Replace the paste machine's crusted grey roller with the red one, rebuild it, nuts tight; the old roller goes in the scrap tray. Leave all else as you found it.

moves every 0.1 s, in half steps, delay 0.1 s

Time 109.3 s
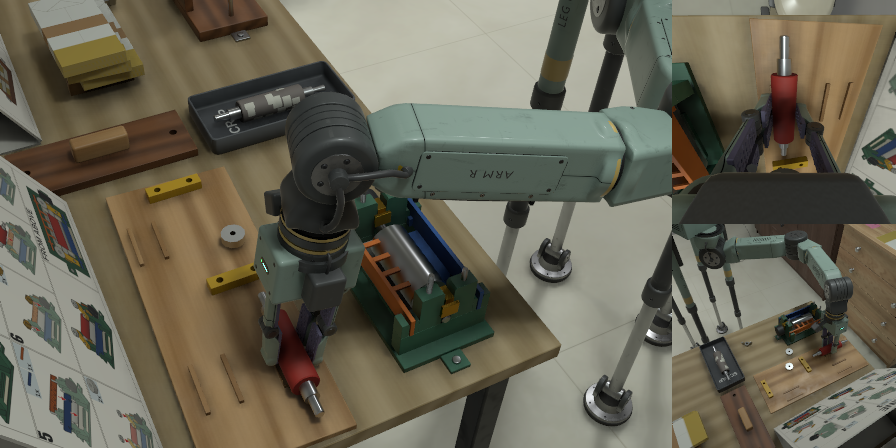C546 R491674379486599494410484460029e587628404

hold
hold
R500490500e498500501
R500476500e496496501
R500452500
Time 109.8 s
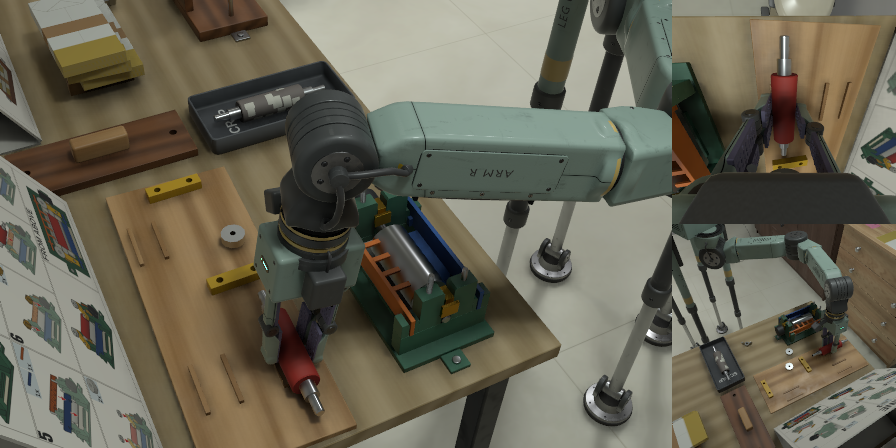C546 R491672379486599494410484460029e586628404

R505432503498500501500
R521428517496500507500
R542436533493498514500
R562450548490498523500
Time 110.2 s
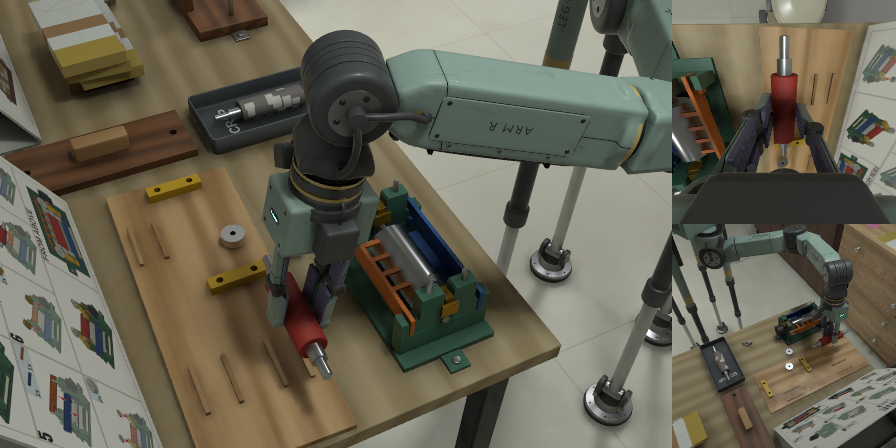C546 R496658382480598490411478460029e594622405

R575462559489498528500
R581466566489498530500
R582468568489498530500
R581470566487496530500e624536530
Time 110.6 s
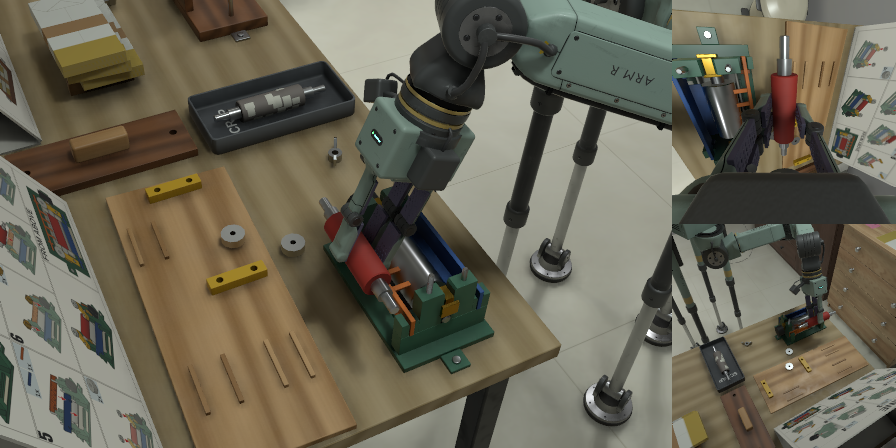C546 R513650396459589480419455462029e623624407

R573478557488496526500
R547512537494498516500
R519542516
R503546503502502501500
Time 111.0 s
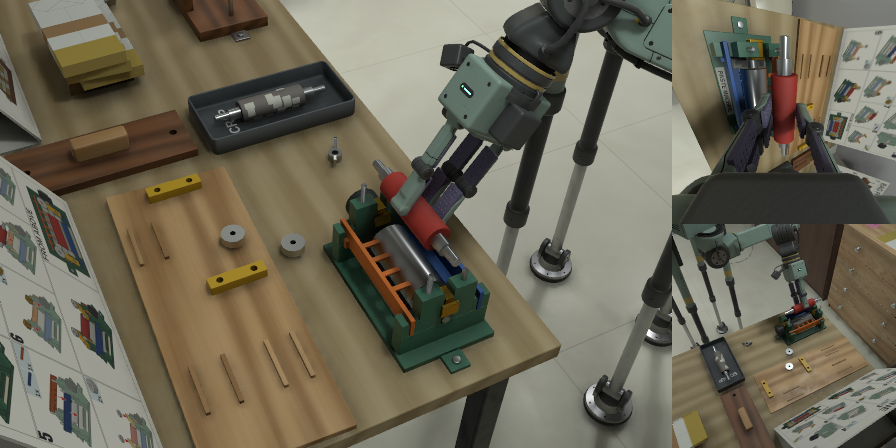C546 R524652404449582474427442464029e639633412

R501532502
R500514500
R500504500
hold
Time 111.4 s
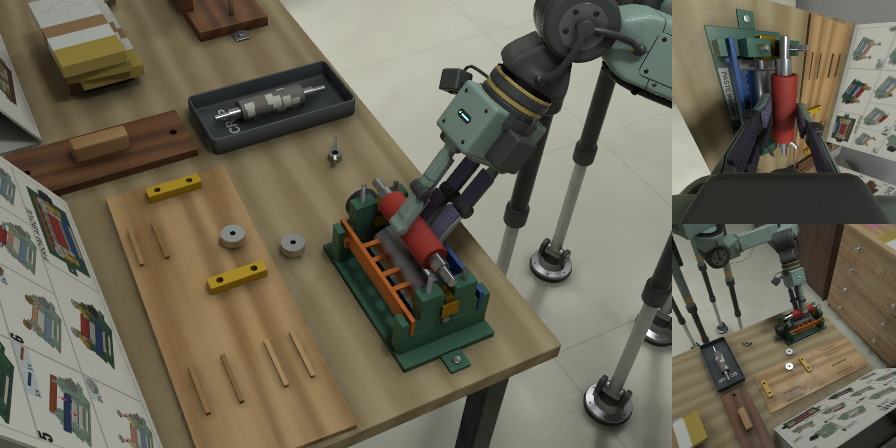C546 R524656404448582475427443464029e640636412

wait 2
R500500500
R500502500
R500506500
R500508500
R500510500
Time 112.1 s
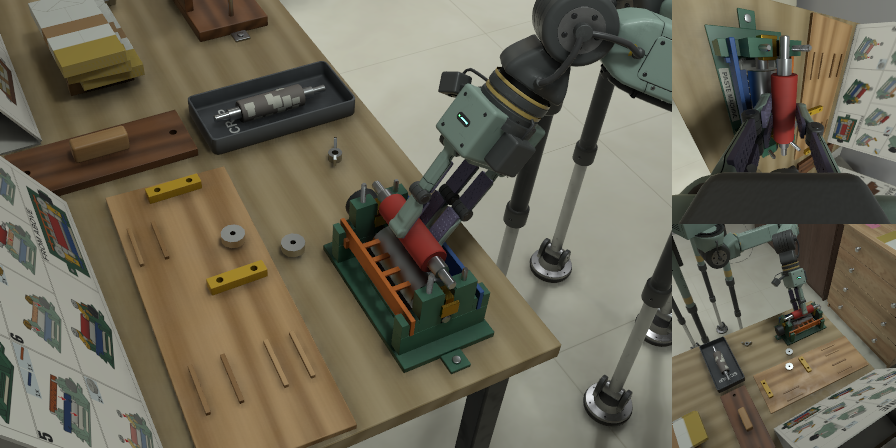C546 R523657404448582475426443464029e640636412

R500510500
R501508502
R502508501
R502510499
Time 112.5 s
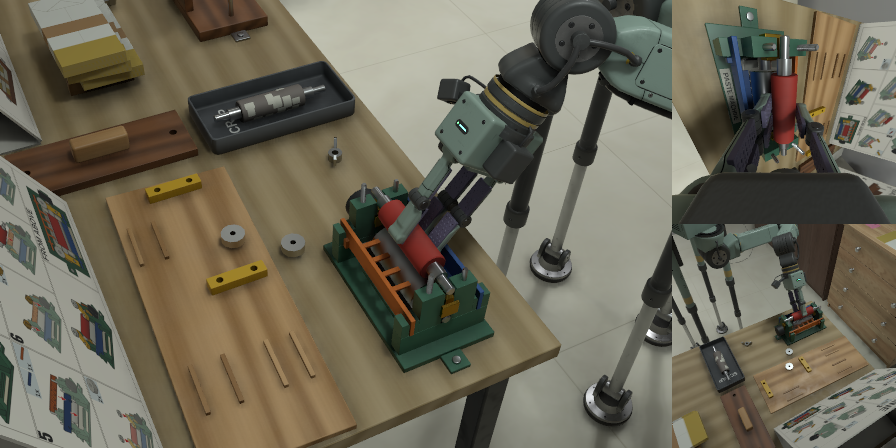C546 R524660404448582475427443464029e641638412

R500510500
R500506500
hold
hold
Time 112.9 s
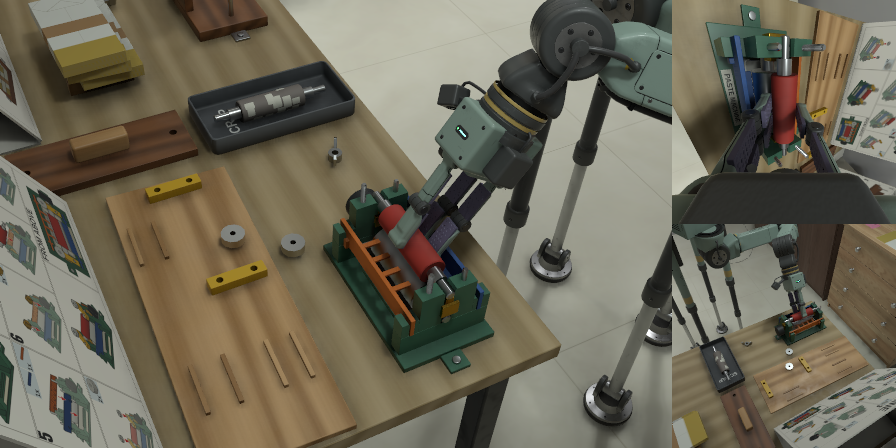C546 R524661404448582475427442464029e641638413

hold
R500500500
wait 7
R500500500500500500510
hold
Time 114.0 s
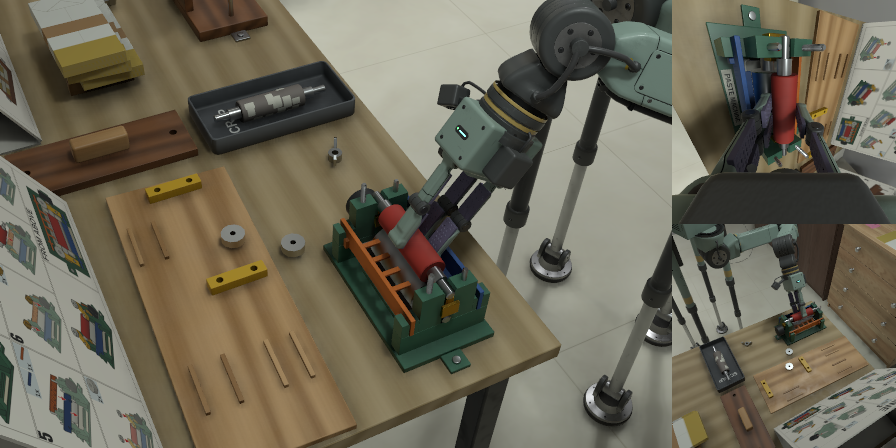C546 R524661404448582475427442464029e641638413

hold
hold
R502498501
R509488504
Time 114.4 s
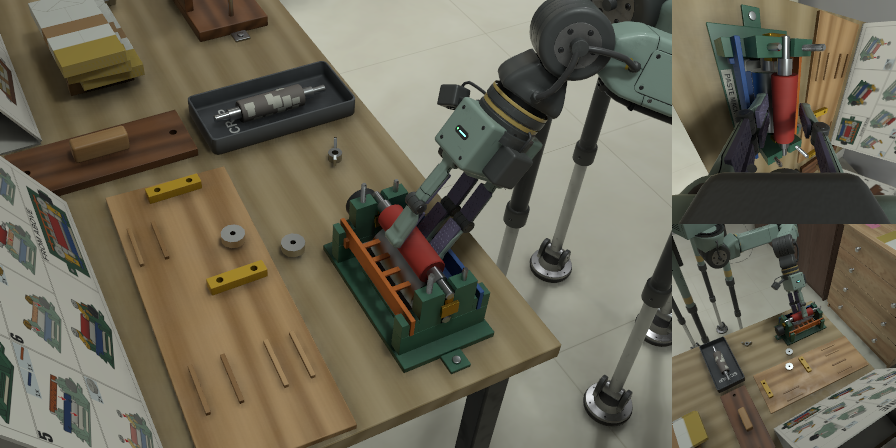C546 R524661404448582475426442464039e641638413

R517474508
R529454515
R528440522499500498505
R500442531499498496500
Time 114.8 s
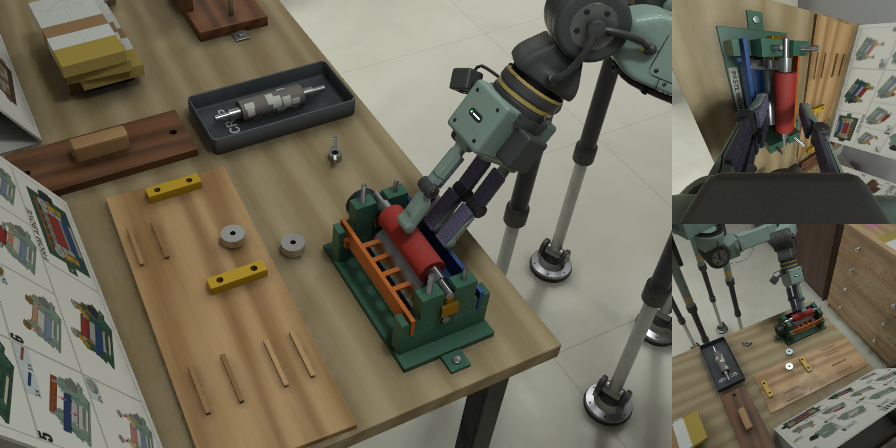C546 R529653407448582475427442464039e645634415

R461452539499498496511
R422472541498500494500
R397488541498500492507
R387498542500498492500
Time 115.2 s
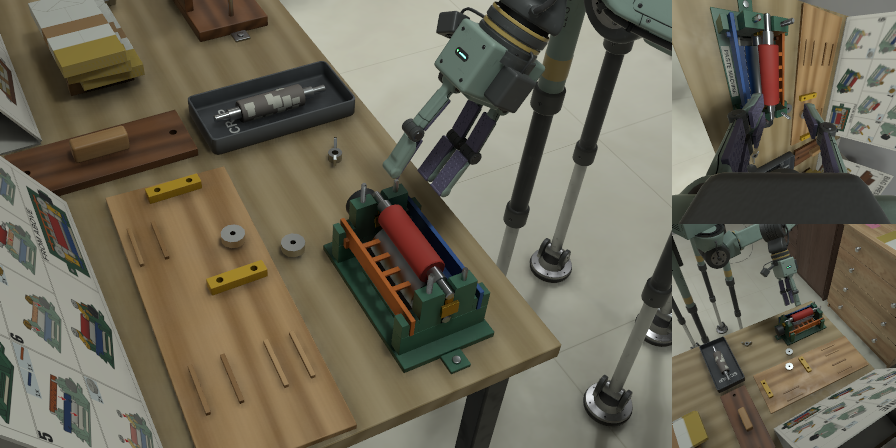C546 R517645415452583473425445464052e627619410

R384500541503498489507
R386504540506500484500
R387508542510500481509
R389514541514500476500e345486516
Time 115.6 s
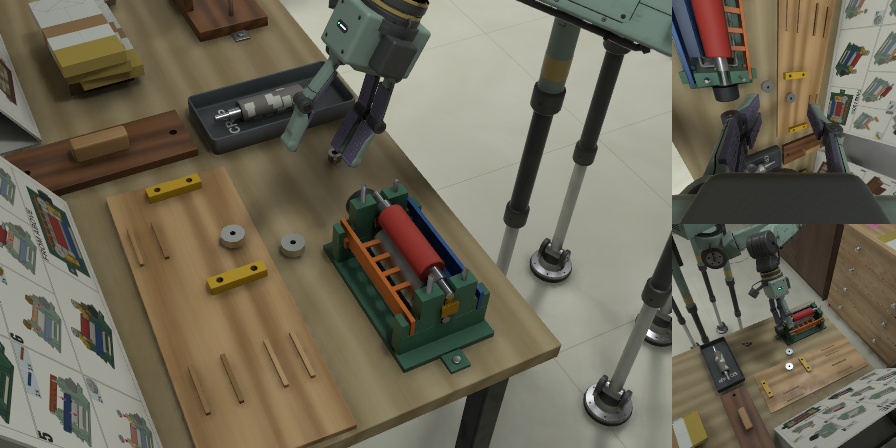C546 R493645424462589476419455462062e595608409

R387518542517500471509
R389522541521500468500
R393526542522500467508
R399538539521500470500
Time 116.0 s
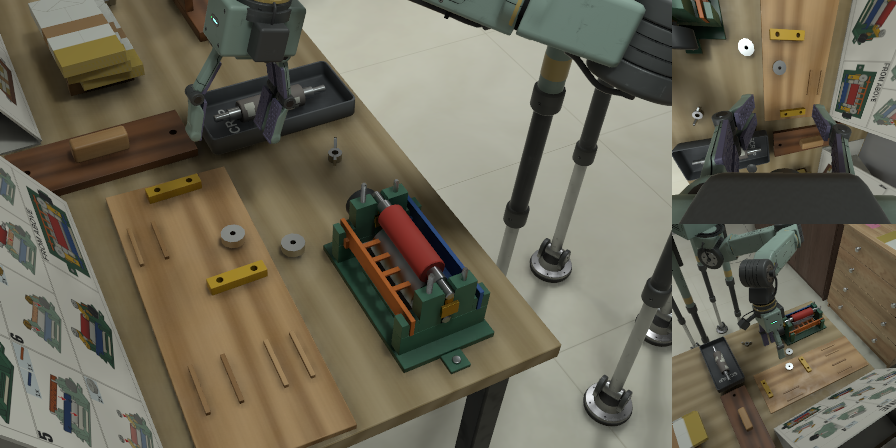C546 R468649434484598489412481457074e559609419

R417552532516500475500
R451570519511500485500
R481580505
R497566497500500500500
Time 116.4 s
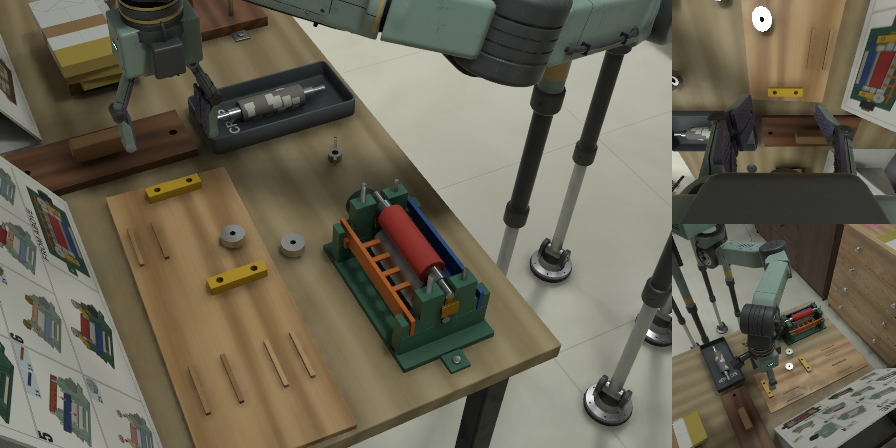C546 R454661440500600500410500456078e542617428

R501540498
R500520500
hold
hold
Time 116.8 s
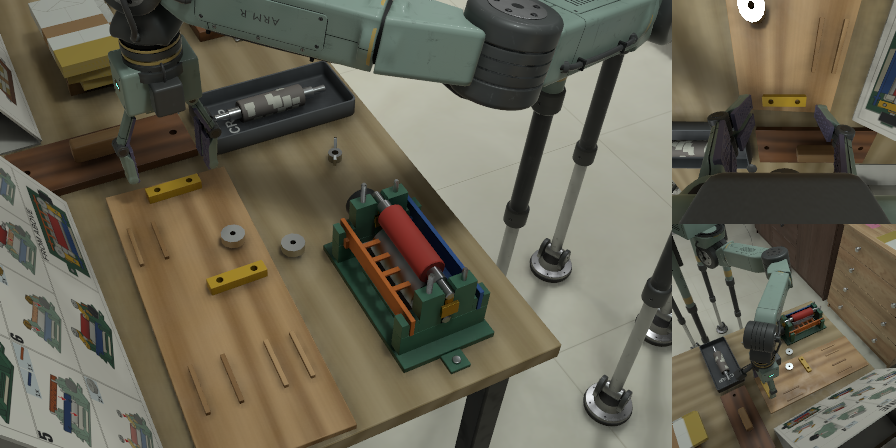C546 R454669440500600500410500456078e542620426

hold
R500508500
R500516500
R500526500
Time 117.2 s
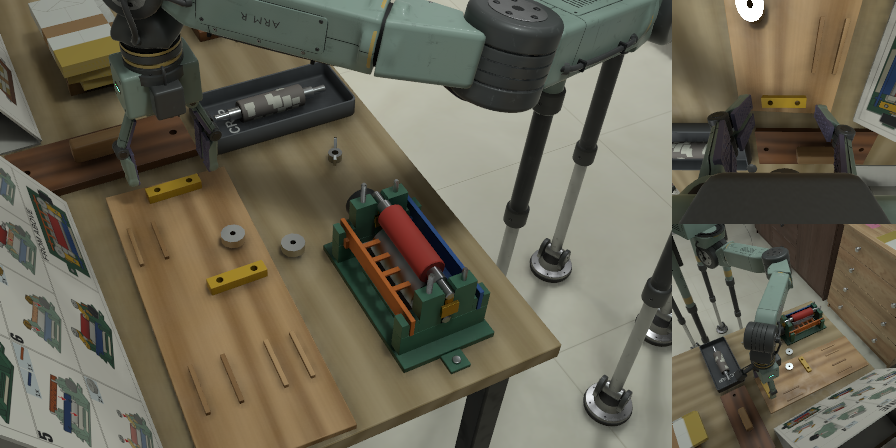C546 R454671439500600500410500456078e542621426

R500532500
R500528500
R500520500
R500510500
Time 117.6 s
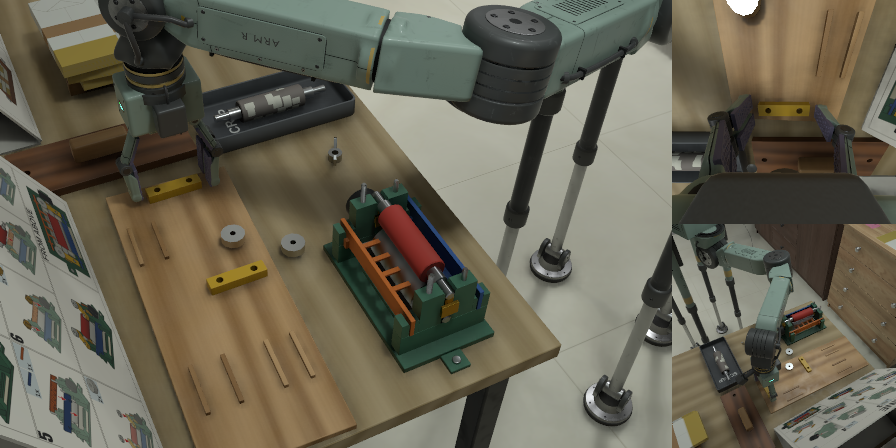C546 R454676439500600500410500456078e542623425

hold
hold
R499500498500500500479
hold
R500500500
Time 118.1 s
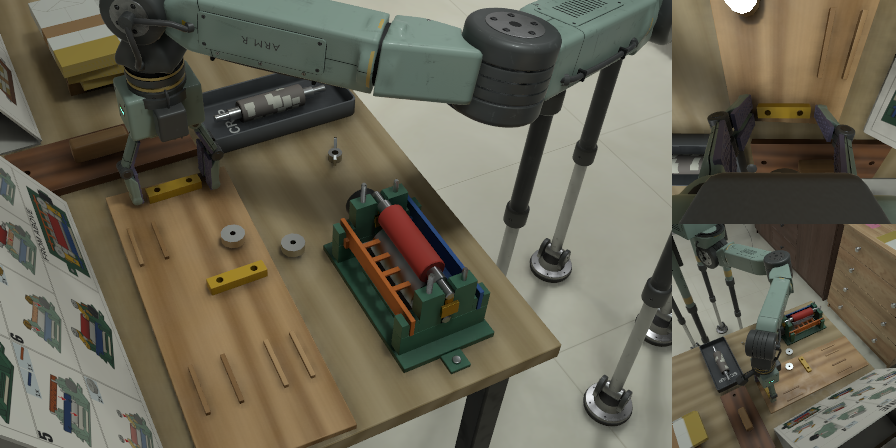C546 R454677439500600500410500456076e543623425

hold
hold
hold
hold
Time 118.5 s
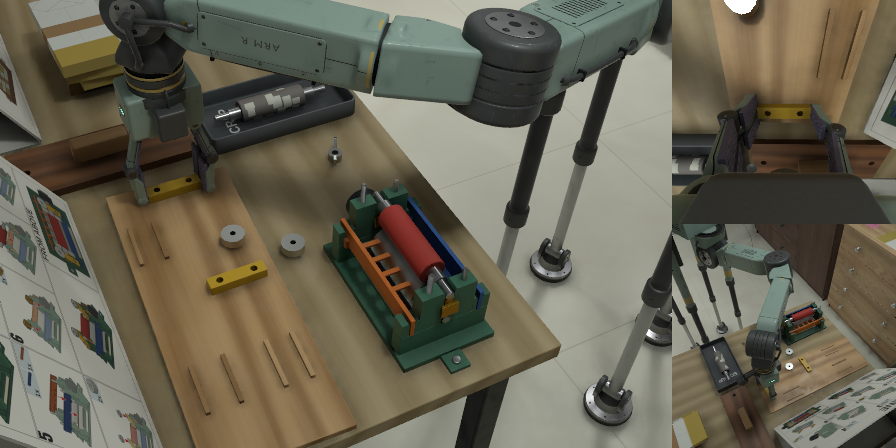C546 R454677439500600500410500456065e543623425

hold
hold
hold
R500484500
R502466499
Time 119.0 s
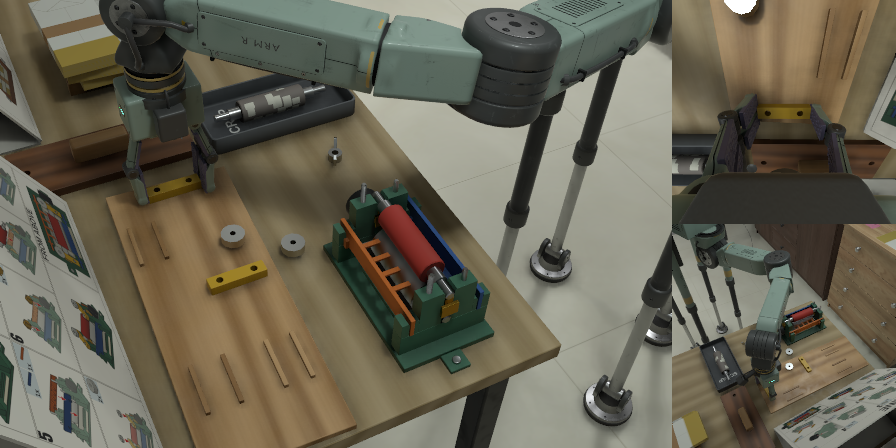C546 R454677439500600500410500456065e543623425

R514442496
R529428490
R559428480
R588442473
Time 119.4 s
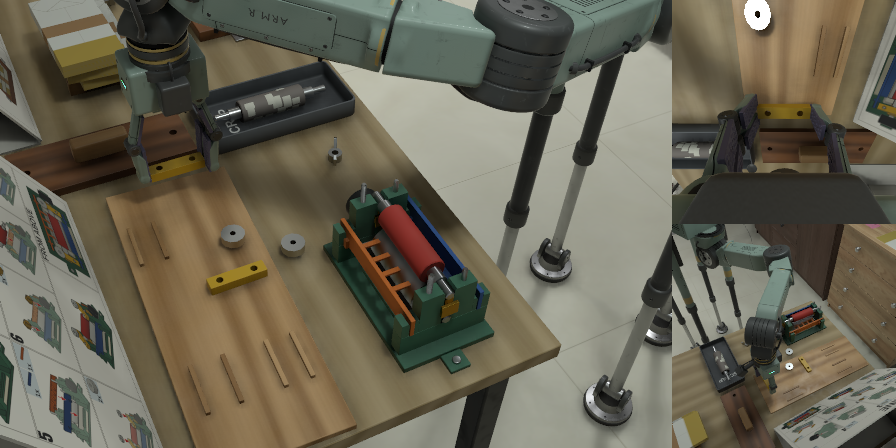C546 R458663438500600500410500456065e549616423

R604454464
R610462463
R616464461
R616464461
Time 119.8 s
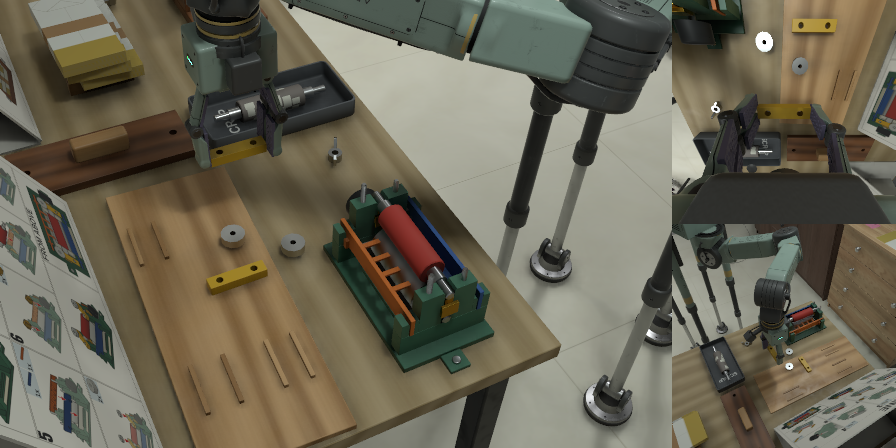C546 R481653430499600500410499456065e571610413

R616466461
R612468462
R601480467
R584494474
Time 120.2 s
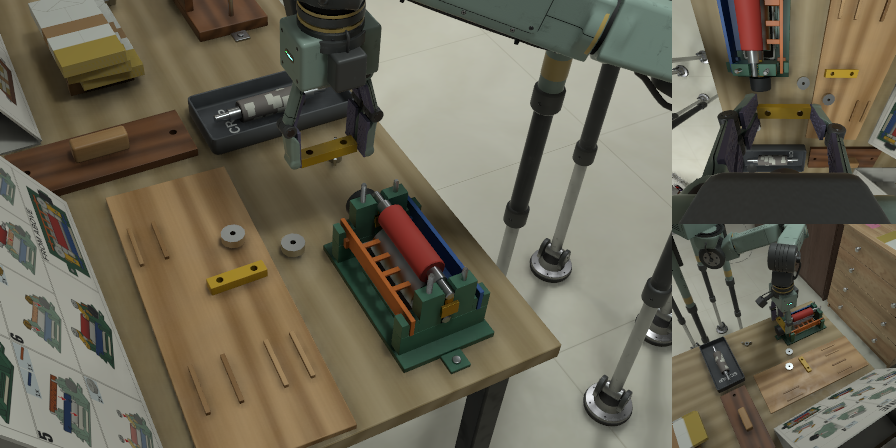C546 R505646422499600499410499456065e594609409

R551514482
R517528494
R500522500
R498508501
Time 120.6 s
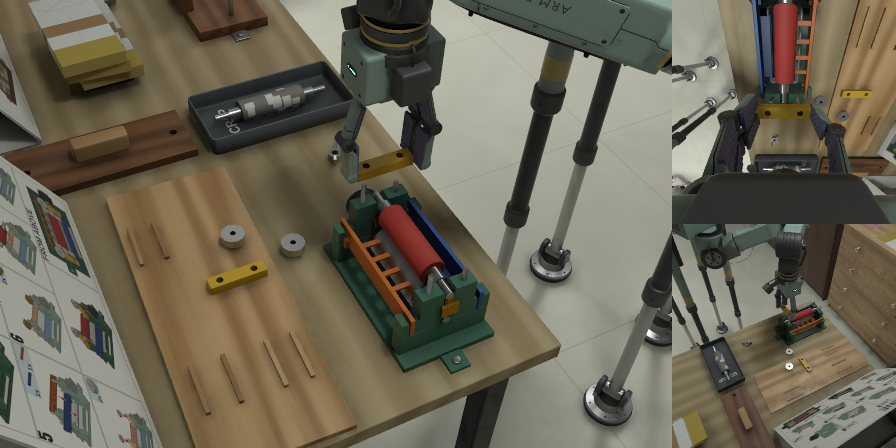C546 R514649419500600500410500456065e601611408

hold
hold
hold
hold
R500502500498500499500
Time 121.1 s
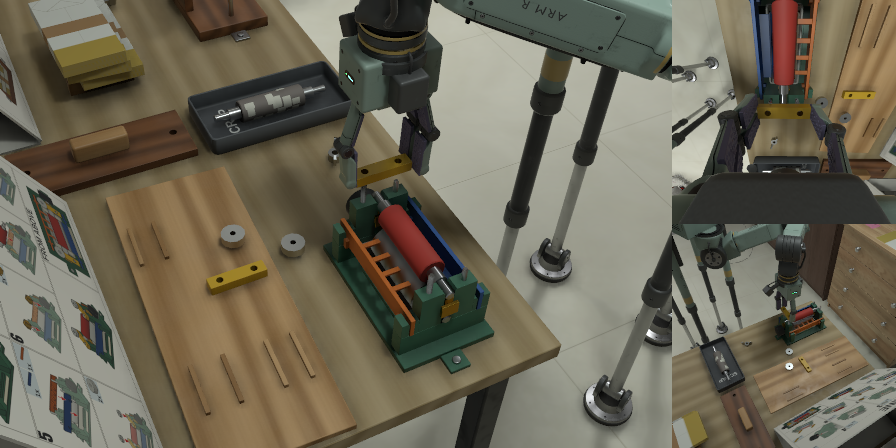C546 R514650419500600500410500456065e601611408

R500506500
R499510502
R500512500
R500512500
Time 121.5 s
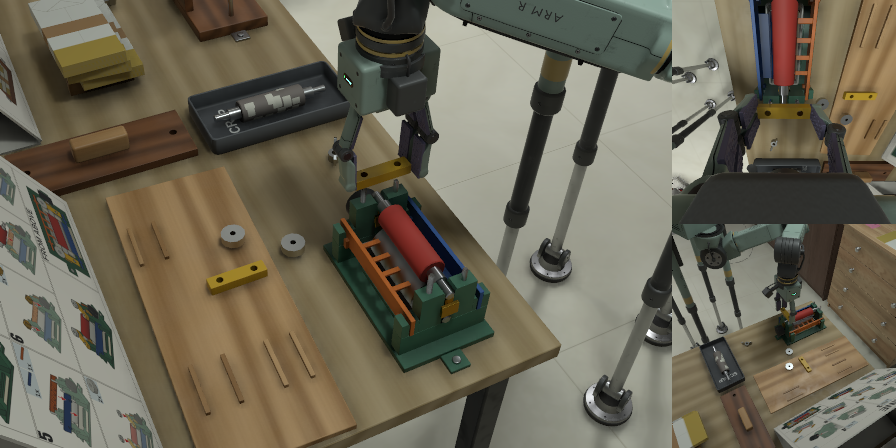C546 R514651419501600499410500456065e600612407

R500512500
R500510500
R500510500
R500512500
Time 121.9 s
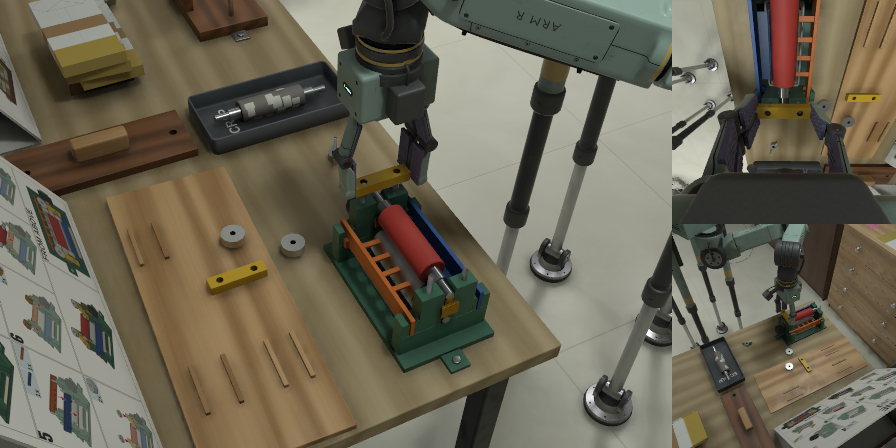C546 R514654419501600499410500456065e601613407

R500512500
R500510500
R500510500
R500510500
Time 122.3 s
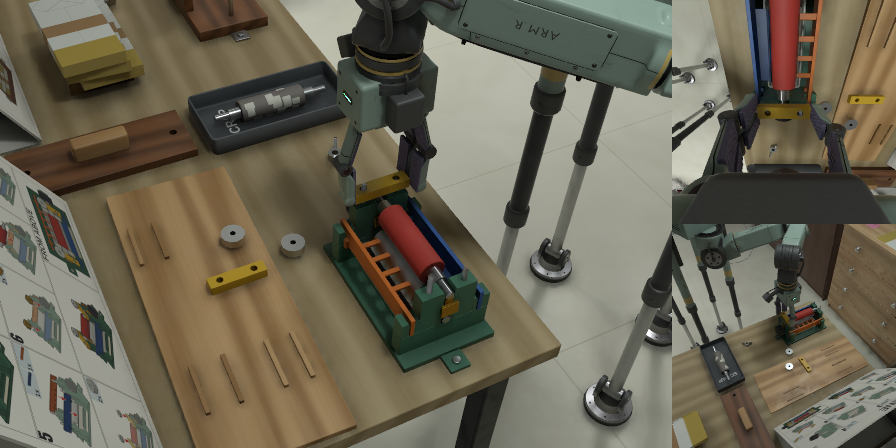C546 R514656419501600499410500456065e601614407

R500508500
hold
hold
hold
R500500500500500500511
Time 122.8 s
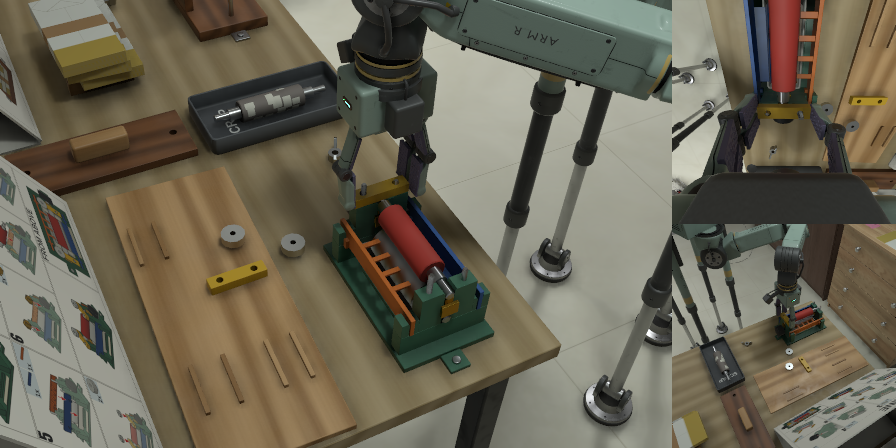C546 R514657419501600499410500456065e601614407

hold
hold
hold
hold
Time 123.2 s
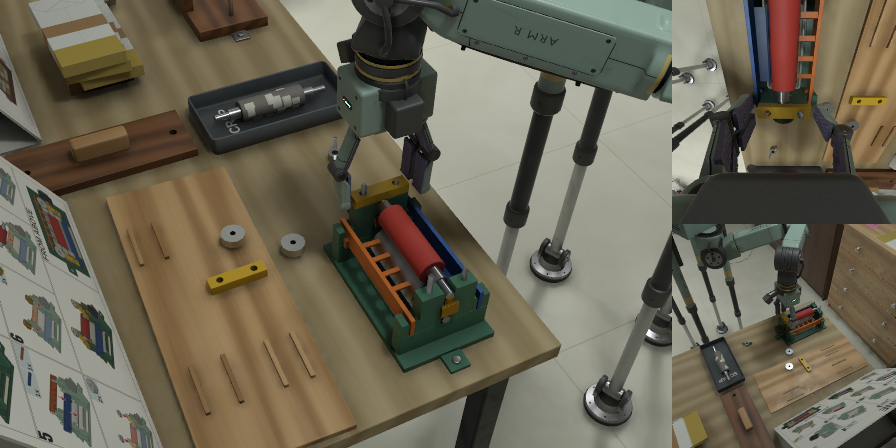C546 R514657419501600499410500456076e601614407

hold
R500496500
R500490500
R500478500
R500466500
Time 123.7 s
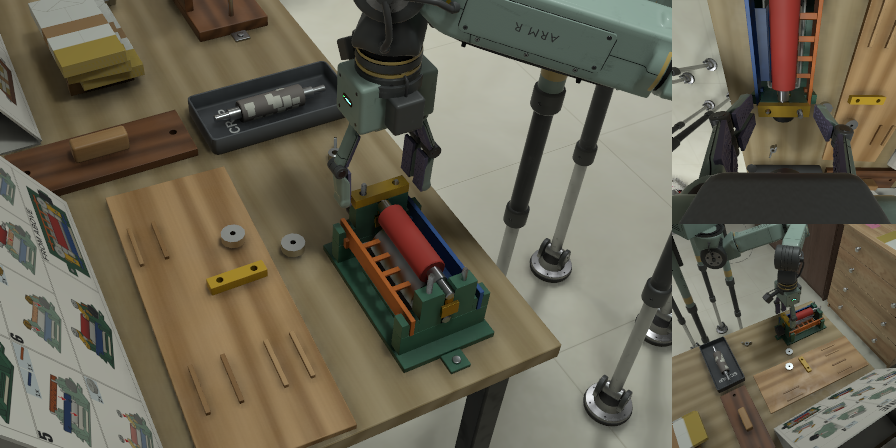C546 R514655419501600499410500456076e601613407

R491458498
R477454492
R451472480
R420502469
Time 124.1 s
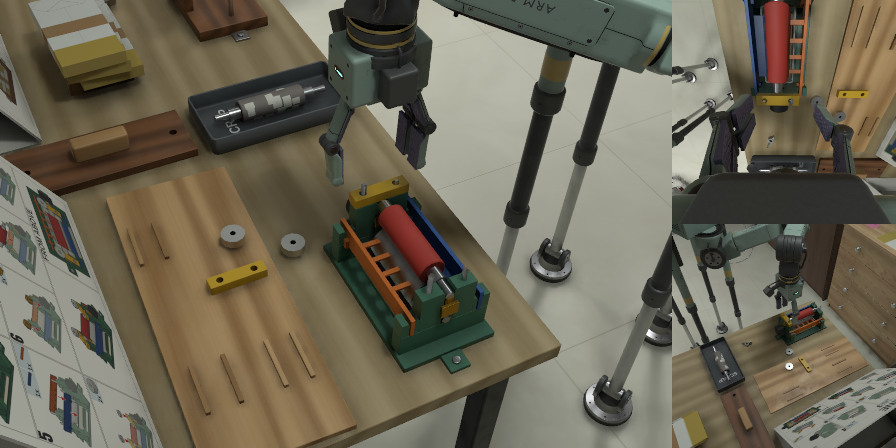C546 R508647417501600499410500456076e595609408

R399524462500500500500
R392530460501500502500
R399530460
R403536461
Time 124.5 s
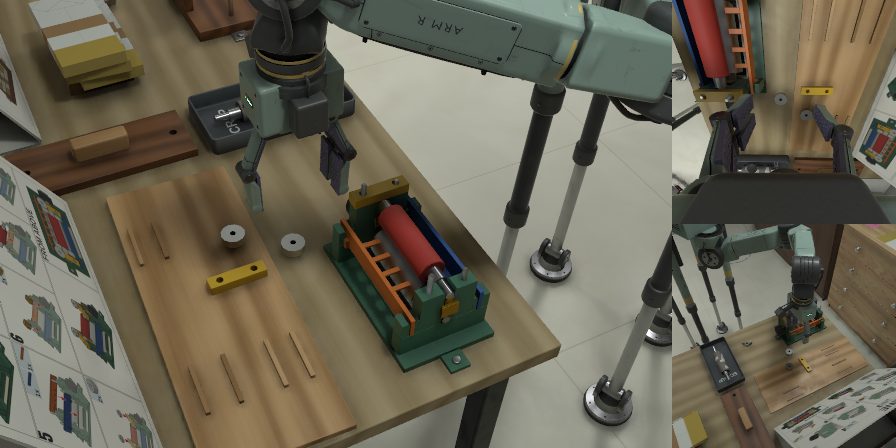C546 R486652409501600500410501456076e573613411

R422552471499500502500
R459570484
R488568493
R497550497
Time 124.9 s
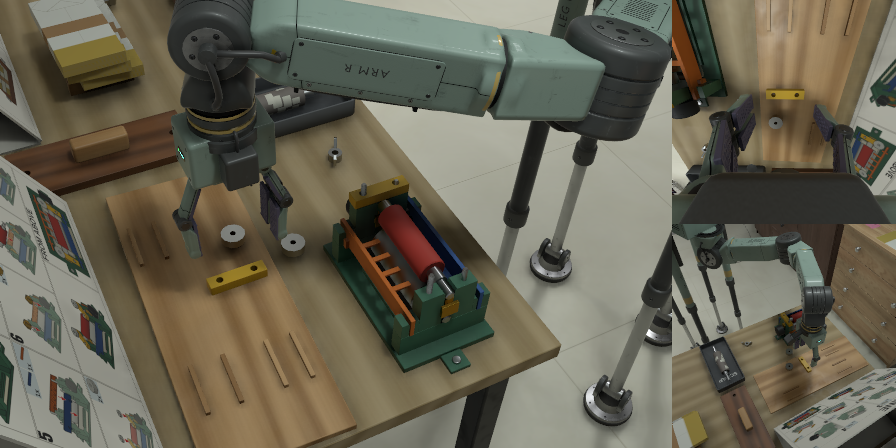C546 R476665404500600500410501456076e564619413

R498532501
R500512500
hold
hold
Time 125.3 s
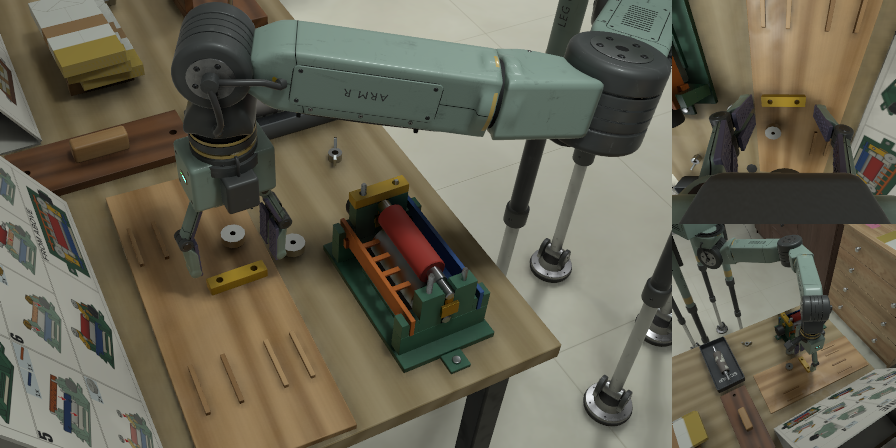C546 R475669404500600500410500456076e564621412

hold
R500508500
R500516500
R502528499
R502532499
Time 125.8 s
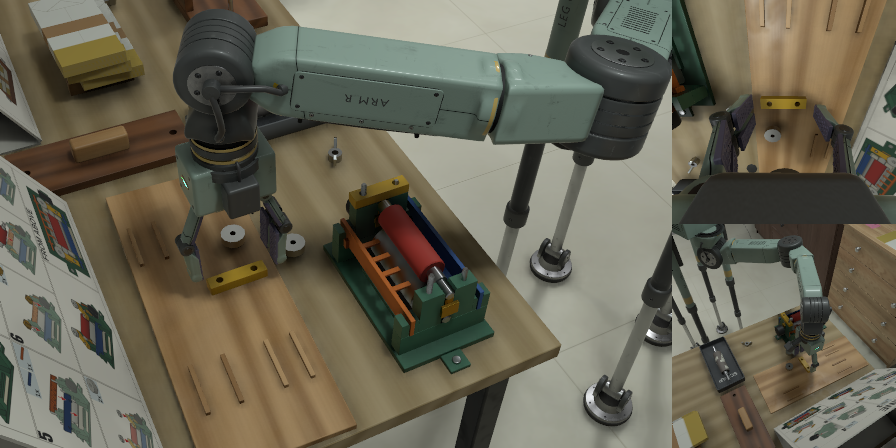C546 R475672404500600500410500456076e565623411

R500528500
R500520500
R500512500
hold
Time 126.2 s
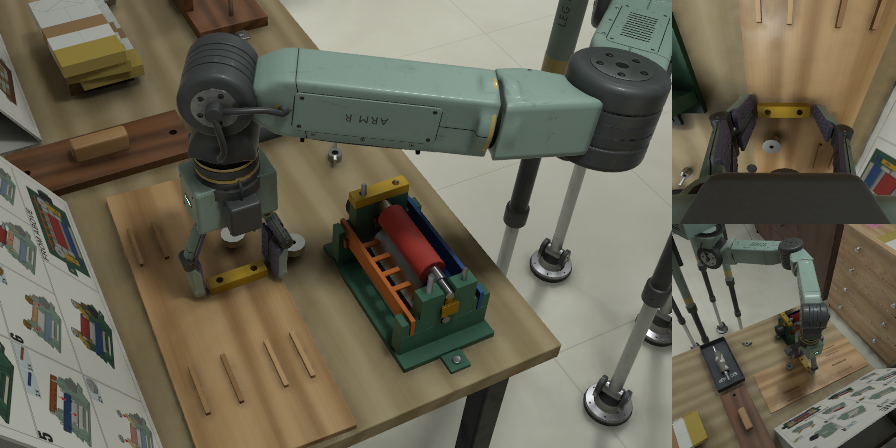C546 R476677404500600500410500456076e565625411

hold
R500498500500500500481
hold
hold
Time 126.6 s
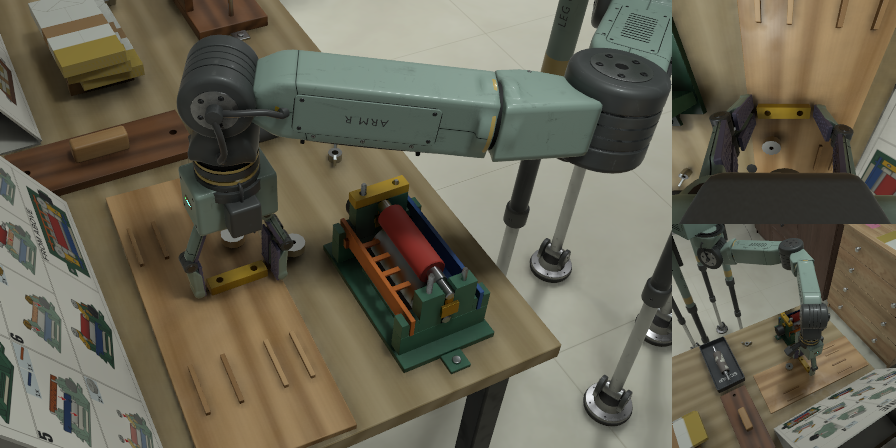C546 R476677404500600500410500456071e565625411

hold
hold
hold
hold
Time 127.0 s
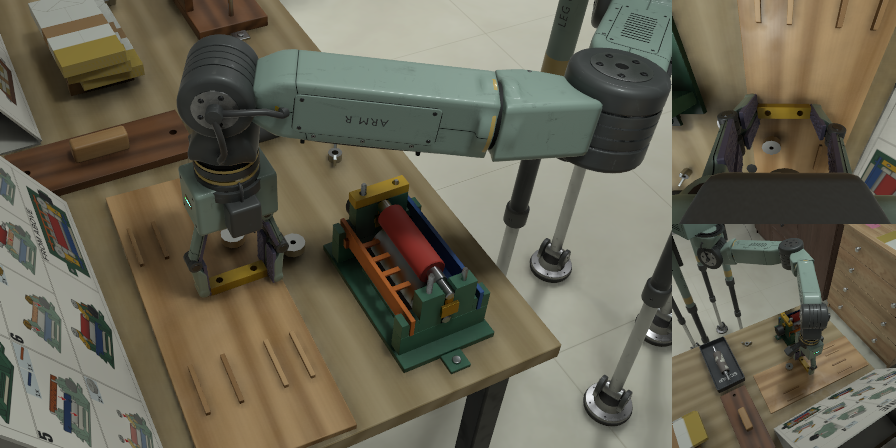C546 R476677404500600500410500456065e565625411

hold
R500486500
R502470499
R508446498
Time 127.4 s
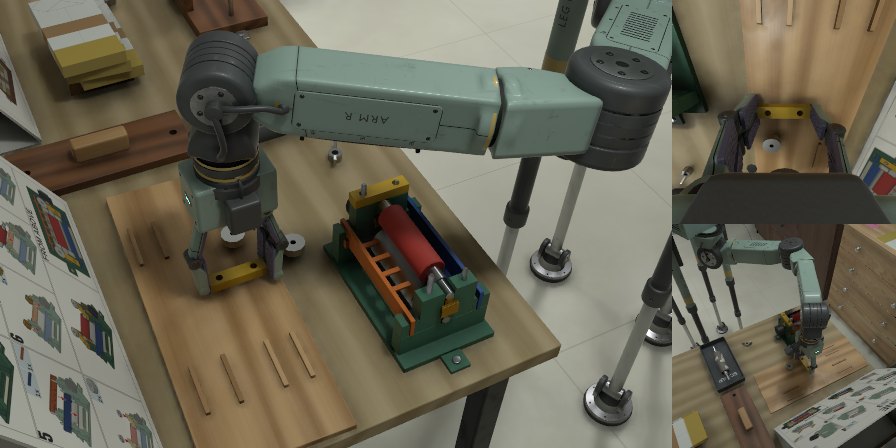C546 R476674404500600500410500456065e565623411

R517428495
R542424487
R569432478
R590446472
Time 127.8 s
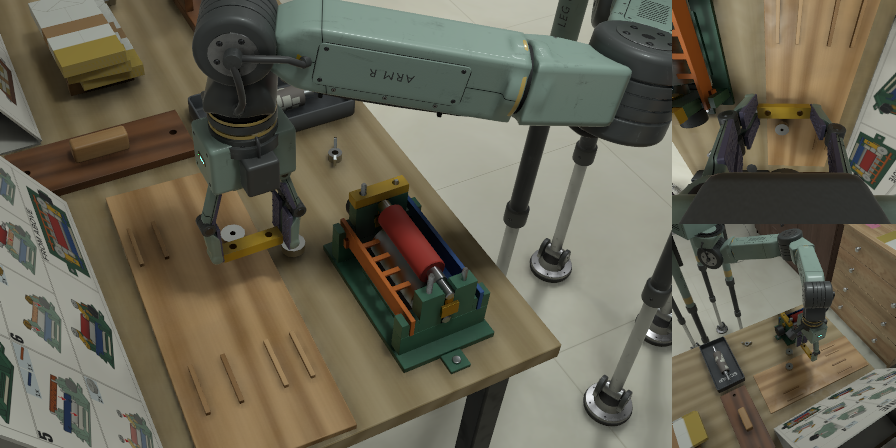C546 R485658401499600499410499456065e573616410

R602460469
R607468466
R607468468
R611466467
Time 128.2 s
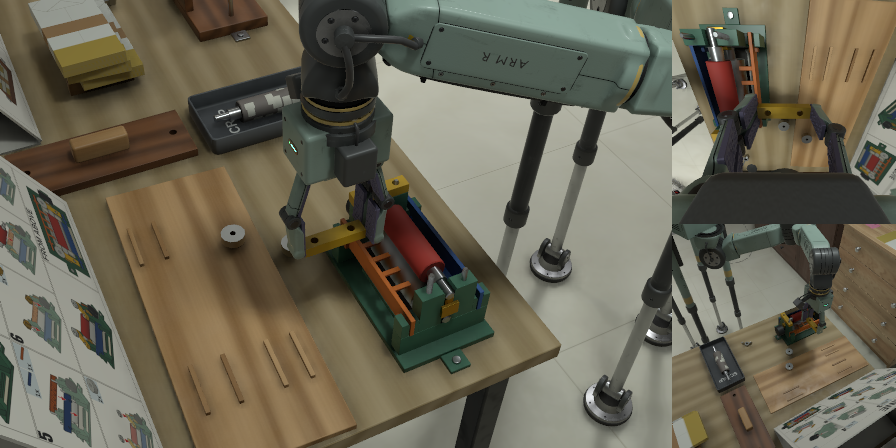C546 R508650394499600499410499456065e594612407

R605468468
R594484471
R573500477e558514501
R542516487e535516499
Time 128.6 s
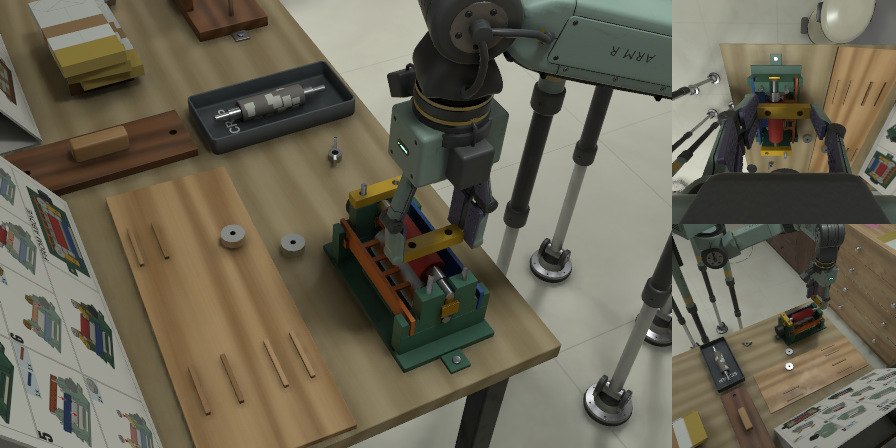C546 R528646388499600500410499456065e612613408

R515526494e517502502
R500520500e505494503
R498506501
hold
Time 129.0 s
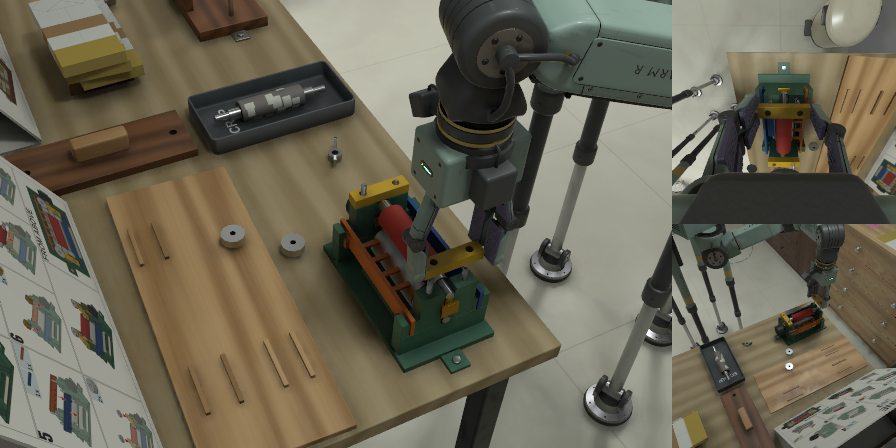C546 R529650388500600500410500456065e614613408

hold
hold
R500502500
R500504500499500498500
R500506500
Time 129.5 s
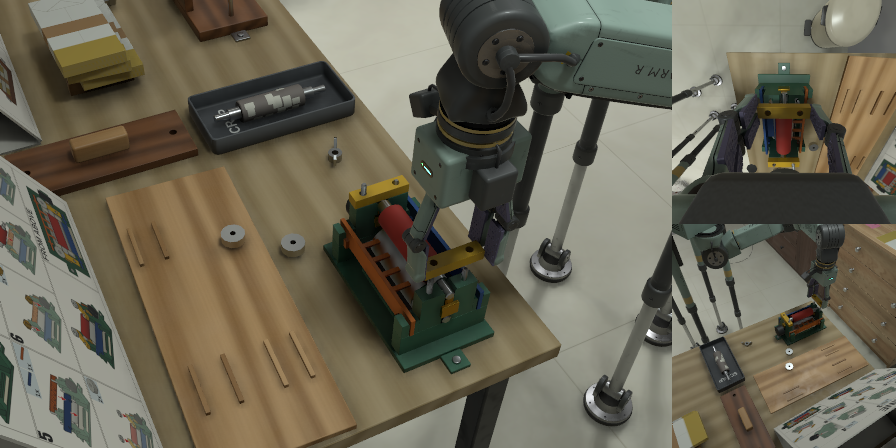C546 R530650387500600500410500456065e614613408

R498508501
R500510500
R500512500
R500512500
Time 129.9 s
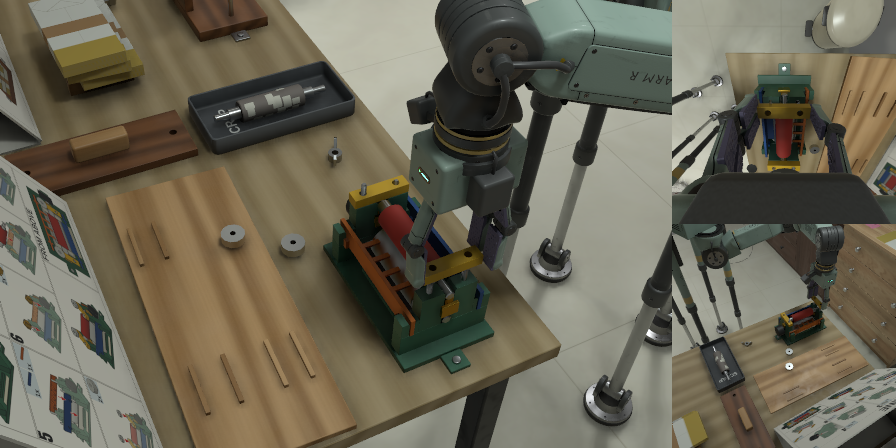C546 R530652387501600500410500456065e614614408

R500510500
R500510500
R500512500
R500512500
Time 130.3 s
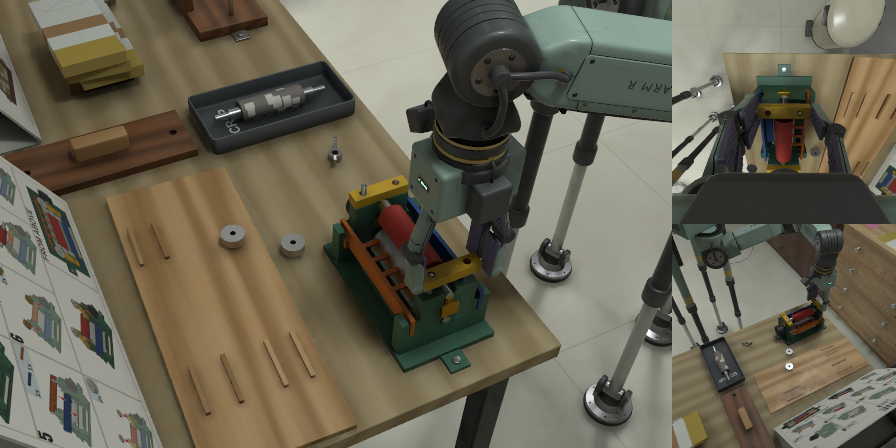C546 R529655387501600499410500456065e615615408

R500510500
R500510500
R500512500
R500510500
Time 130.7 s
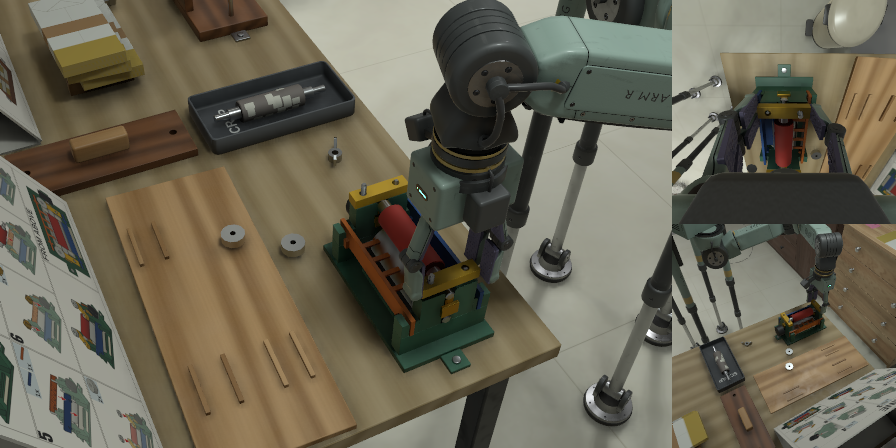C546 R529657388501600500410500456065e615616407

hold
hold
R500502500499500498511
hold
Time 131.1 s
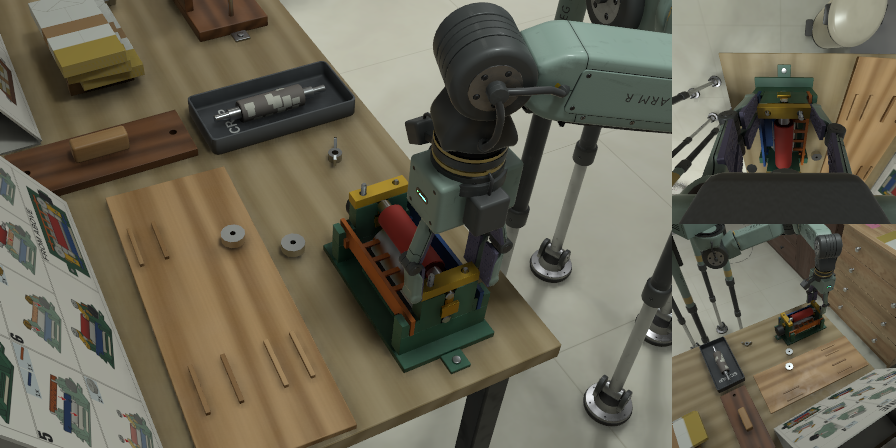C546 R529657388501600499410500456065e615616407

hold
hold
hold
hold
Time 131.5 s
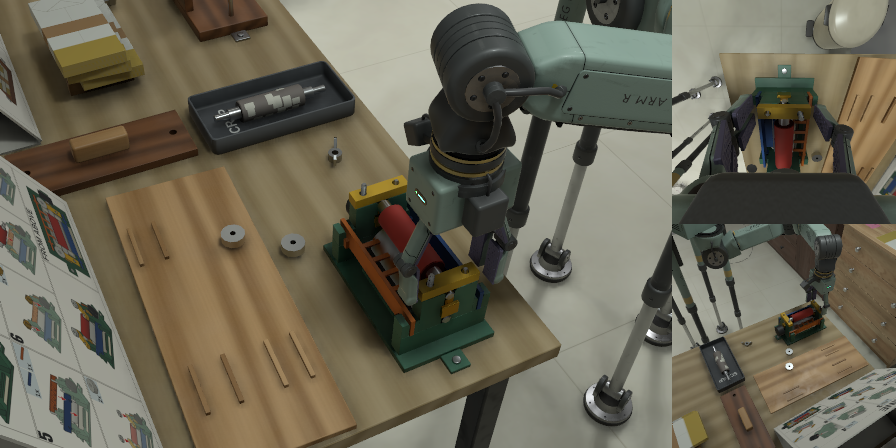C546 R529658388501600499410501456076e615616407

R500494500
R500488500
R500478500
R500468500
R489460507497488505497
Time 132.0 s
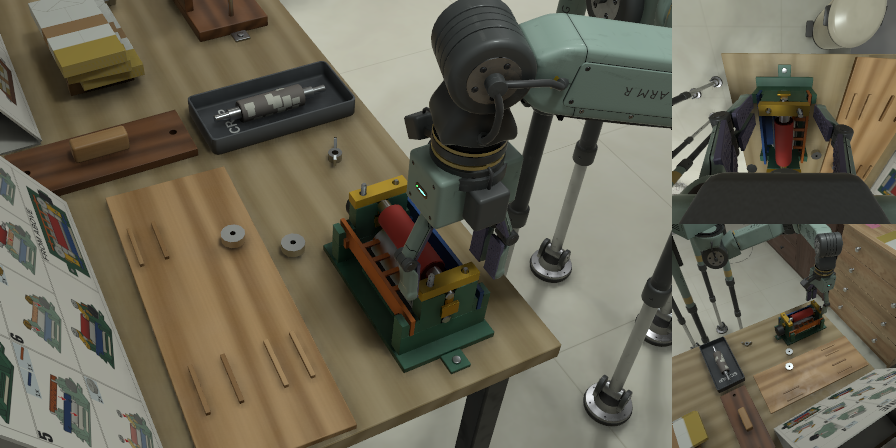C546 R529654387501600499410501456076e614614408

R469456516491468513500
R443464527485444522491
R417484540484422535500
R405498548488408540491
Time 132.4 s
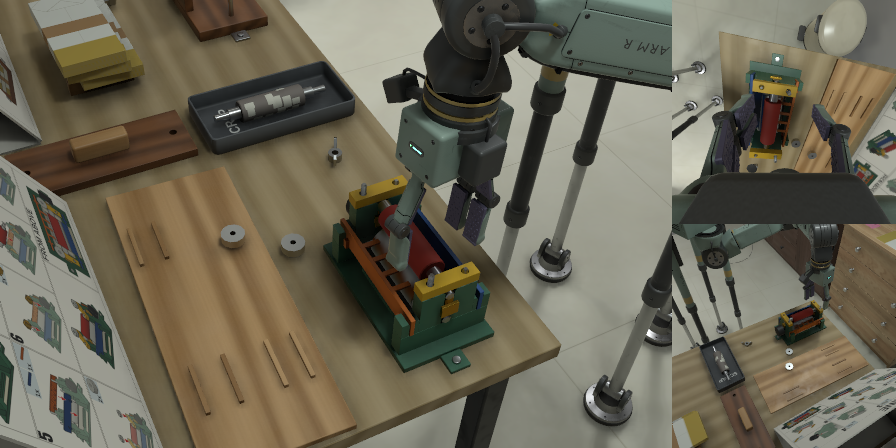C546 R521646392490599490429486431067e613608410

R400506553498402540500
R401516555511404532491e433498495
R401526555523402523500e397540479
R399538555531400508490e370542486
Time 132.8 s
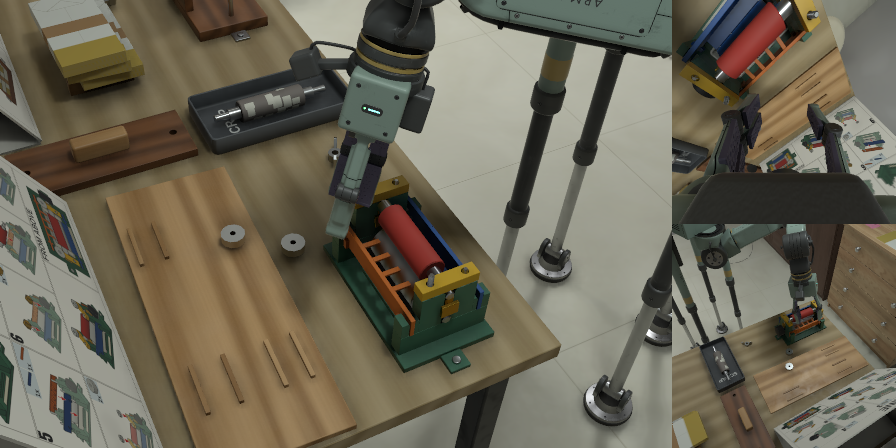C546 R499648404477595479498478403055e598608409

R399548557538400494500e351524508
R409552555538406486493
R423558547530418482500
R446556531521440484500
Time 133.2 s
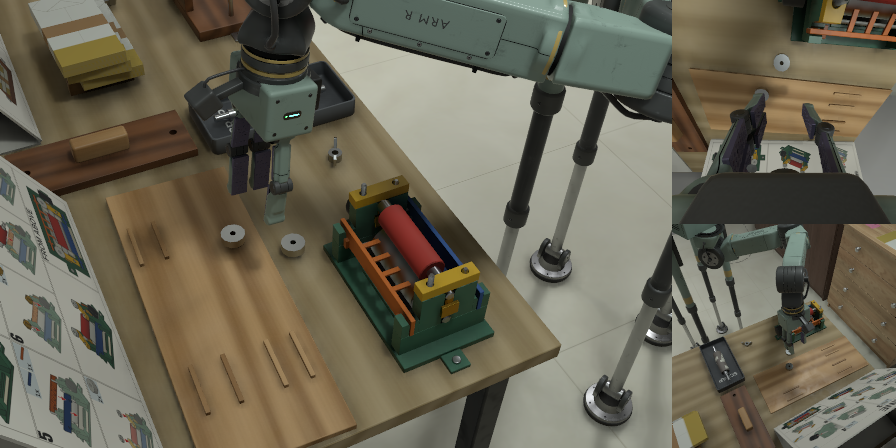C546 R478659416494600494564499423044e568613413

R475544515509472494500
R495530503
R501514498
hold
